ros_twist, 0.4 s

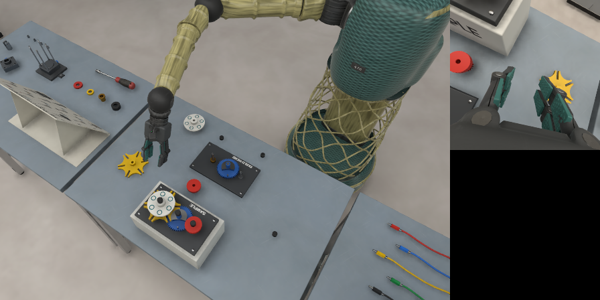R 995 -368 98, 45 14 -88, 29 -96 -1, 50. Camera 1325 259 1173, -41 -35 -84, -65 76 0

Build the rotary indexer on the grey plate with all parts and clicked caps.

twist: {linear: {x: 0.074, y: -0.136, z: -0.029}, angular: {x: 0.01, y: 0.00, z: -0.69}}
gripper: {position: 0.050}
